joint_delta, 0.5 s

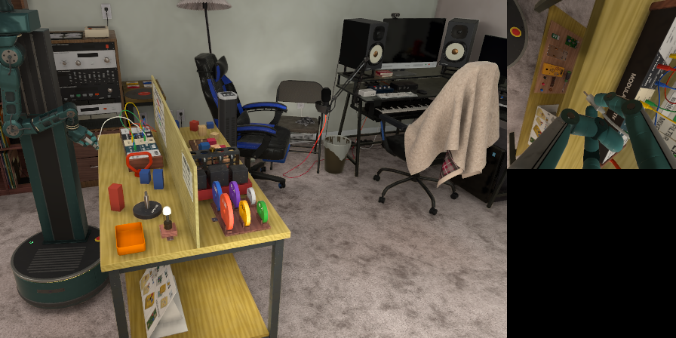R joints -103 -16 126 14 -112 8, -29 266 879, -28 57 -78, -1 81 59, 20, tips 0 28 104, 12 7 153, -11 6 154. Torso joints 744. Base. Camera 2096 829 1792, -89 12 -45, 12 99 3

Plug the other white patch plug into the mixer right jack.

R571529532334500430485t500500500i487493493m511494494
